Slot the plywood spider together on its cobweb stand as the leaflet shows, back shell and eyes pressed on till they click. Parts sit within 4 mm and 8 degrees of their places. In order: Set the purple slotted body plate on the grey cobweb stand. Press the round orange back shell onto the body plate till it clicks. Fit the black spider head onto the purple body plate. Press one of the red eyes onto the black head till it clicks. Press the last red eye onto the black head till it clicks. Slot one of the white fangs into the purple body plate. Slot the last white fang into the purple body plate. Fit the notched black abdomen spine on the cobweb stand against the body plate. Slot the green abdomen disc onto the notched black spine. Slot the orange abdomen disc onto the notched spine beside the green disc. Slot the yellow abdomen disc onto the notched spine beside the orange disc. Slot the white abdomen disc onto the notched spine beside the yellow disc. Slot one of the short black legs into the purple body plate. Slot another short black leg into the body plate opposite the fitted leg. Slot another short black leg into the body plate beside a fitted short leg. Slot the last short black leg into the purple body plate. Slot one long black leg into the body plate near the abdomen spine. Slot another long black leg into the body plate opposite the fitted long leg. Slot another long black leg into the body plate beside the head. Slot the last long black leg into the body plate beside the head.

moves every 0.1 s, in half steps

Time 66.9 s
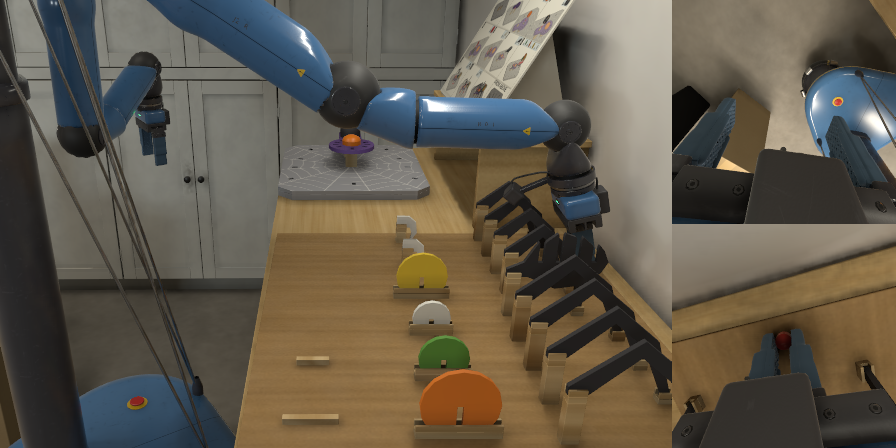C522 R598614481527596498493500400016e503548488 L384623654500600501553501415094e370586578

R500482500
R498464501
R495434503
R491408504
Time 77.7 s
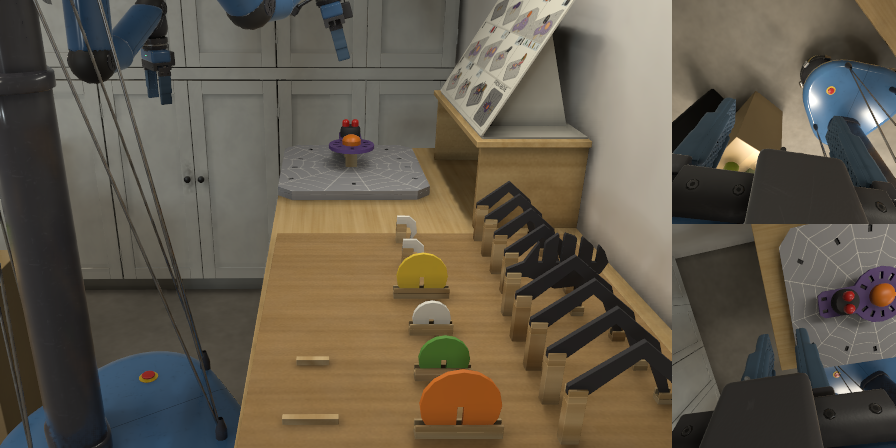C522 R506559657527596499501499400025e457522585 L384590684500600500553500415094e370553606

hold
hold
L499492489
hold
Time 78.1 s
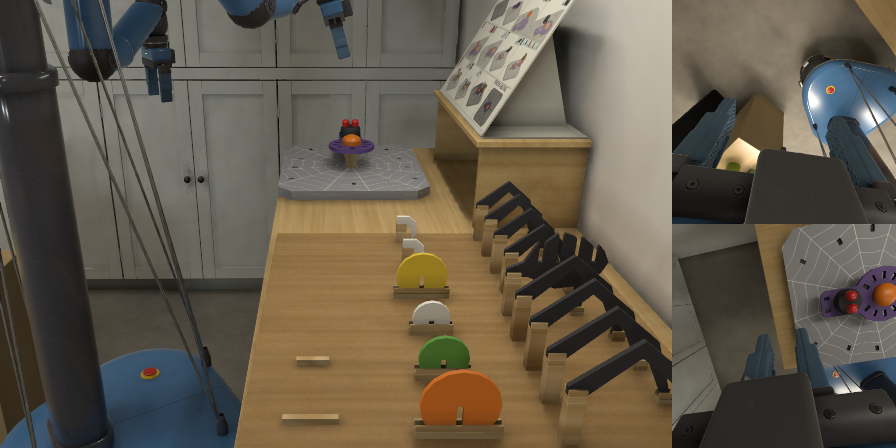C522 R506557655527596501501501400025e458522586 L384589683500600501553501415094e370553608

hold
hold
hold
hold
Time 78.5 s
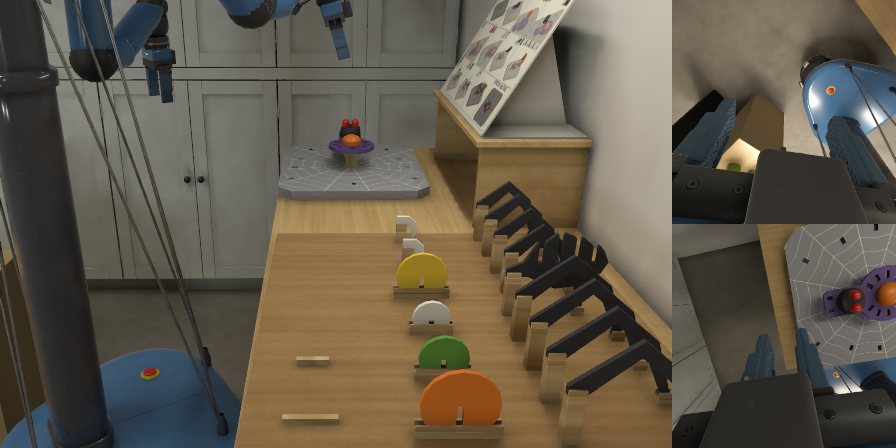C522 R506558657527596500501500400025e457522586 L384590685500600500553500415094e370553608

hold
hold
E496500
E478500
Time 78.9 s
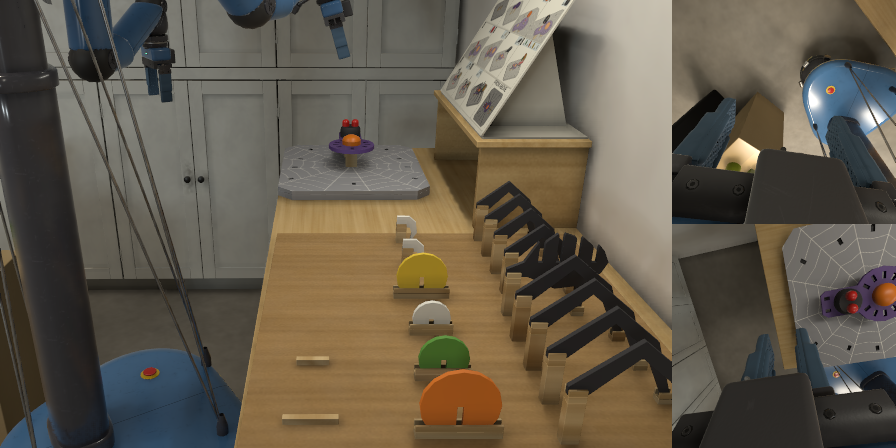C522 R506558656527596500501500400025e458522586 L384589684500600501553501415094e370553608

E448500
E414500
E386500
E370500
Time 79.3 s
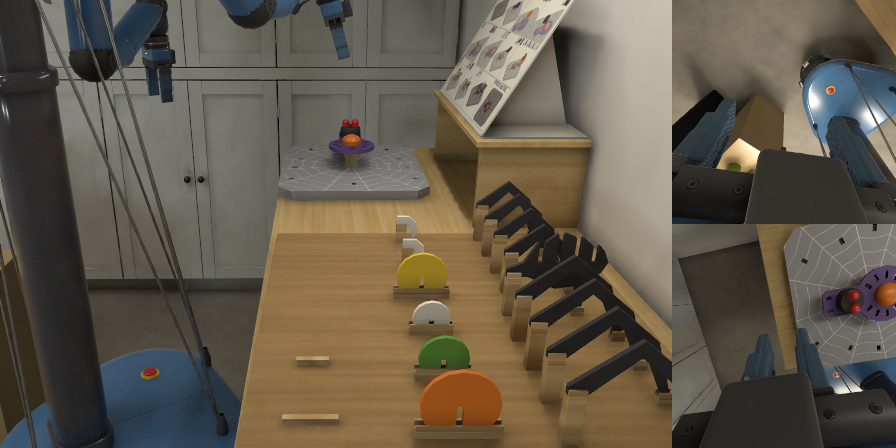C522 R506558657527596500501500400025e457522586 L384589684500600501553501415094e370553608

E368500
E381500
E407500
E443500
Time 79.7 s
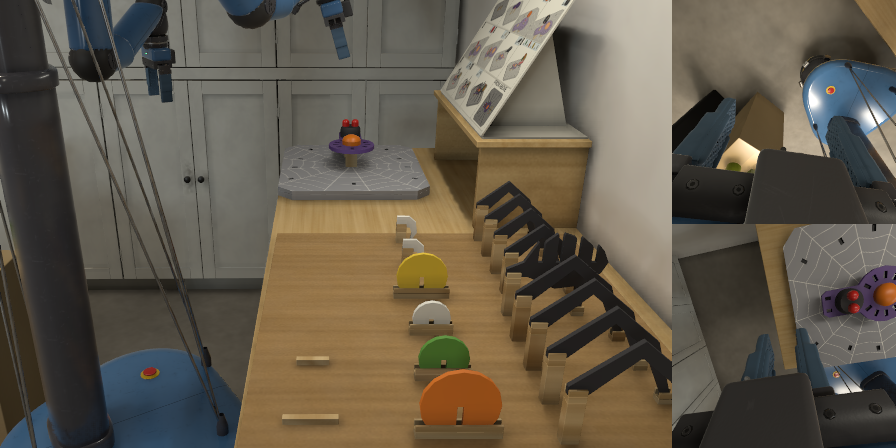C522 R506558656527596500501500400025e457522586 L384589684500600501553501415094e370553608

hold
hold
hold
hold
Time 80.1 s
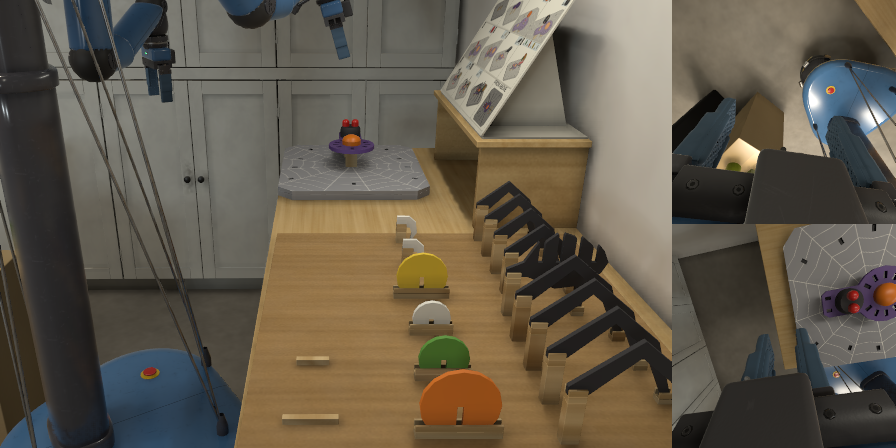C522 R506558656527596500501500400025e457522586 L384589684500600501553501415094e370553608

hold
hold
R503492480
R508488457
R513498427500500502500
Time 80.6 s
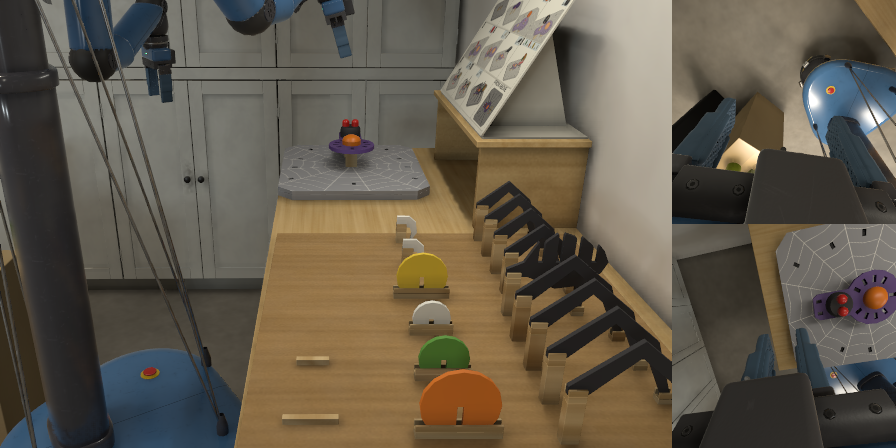C522 R507556652527596500501500400025e458525583 L384589684500600501553501415094e370553608

R516514399499500504500
R520524384501500504500
R521530380503500505500
R519534379
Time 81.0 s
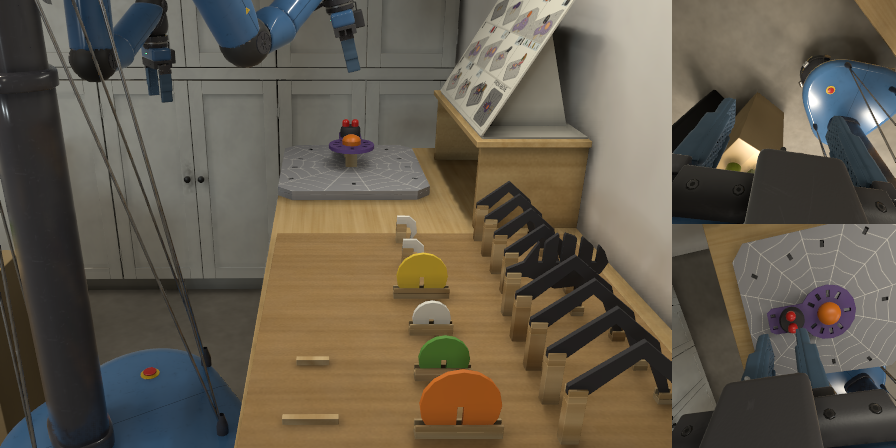C522 R511561628524597502501502400025e457538566 L384589684500600501553501415094e370553608

R519536379502502502500
R519536379501502504500
R519536379499500506500
R520536378499500508500
